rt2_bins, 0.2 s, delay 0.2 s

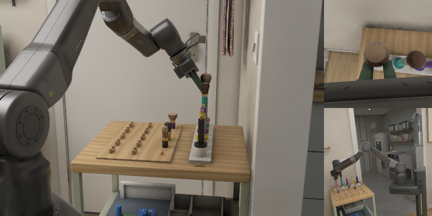R 771 204 144, 44 -35 -83, -62 -78 0, 17. Base. Camera -149 -686 416, 62 74 -25, 77 -64 0

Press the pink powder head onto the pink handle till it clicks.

0 128 127 121 129 130 128 255 128 128 128
